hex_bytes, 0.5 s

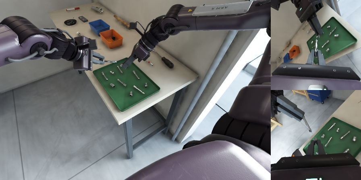R -45 407 494, -68 72 -12, 10 25 96, 11. L -142 360 467, 42 70 57, -1 64 -77, 11. Camera 578, 0 76 65, 100 0 0

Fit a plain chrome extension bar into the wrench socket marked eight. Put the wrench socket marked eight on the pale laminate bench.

874758786959854674FFF7E37297736C48BDB2AFF9
